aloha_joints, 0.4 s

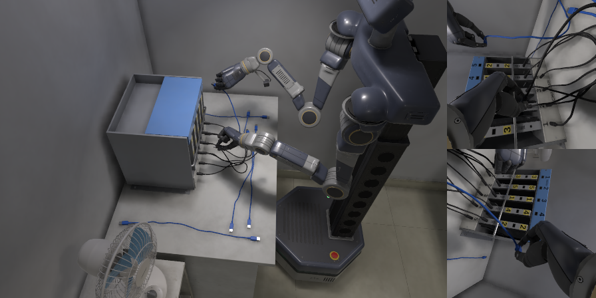R joints -48 30 63 113 10 -77 -102, 556 -189 281, 71 -34 -62, 46 89 3, 2, tips 15 35 124, 16 59 126, 7 45 63, -10 43 56, -22 41 51. L joints -3 2 -15 101 18 -42 -72, 525 42 155, 72 13 -68, -32 93 -16, 0, tips 15 -37 124, 16 -59 125, 7 -45 63, -10 -43 56, -22 -42 51. Torso joints 631. Base. Camera 391 948 1234, 8 -63 -77, -99 -11 -2
[-0.047, 0.043, -0.264, 1.761, 0.321, -0.729, -1.263, 0.00, 0.015, -0.037, 0.124, 0.016, -0.059, 0.125, 0.007, -0.045, 0.063, -0.010, -0.043, 0.056, -0.022, -0.042, 0.051, -0.835, 0.526, 1.091, 1.980, 0.170, -1.340, -1.785, 0.02, 0.015, 0.035, 0.124, 0.016, 0.059, 0.126, 0.007, 0.045, 0.063, -0.010, 0.043, 0.056, -0.022, 0.041, 0.051, 0.631, 0.000, 0.000, 0.000]

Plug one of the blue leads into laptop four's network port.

[0.079, 0.161, -0.188, 1.683, 0.634, -1.012, -1.650, 0.00, 0.016, -0.048, 0.120, 0.017, -0.048, 0.121, 0.007, -0.045, 0.063, -0.010, -0.042, 0.056, -0.021, -0.042, 0.051, -0.825, 0.408, 1.124, 1.798, 0.466, -1.368, -1.993, 0.00, 0.015, 0.041, 0.122, 0.017, 0.053, 0.124, 0.006, 0.044, 0.064, -0.010, 0.042, 0.058, -0.021, 0.040, 0.053, 0.631, 0.000, 0.000, 0.000]
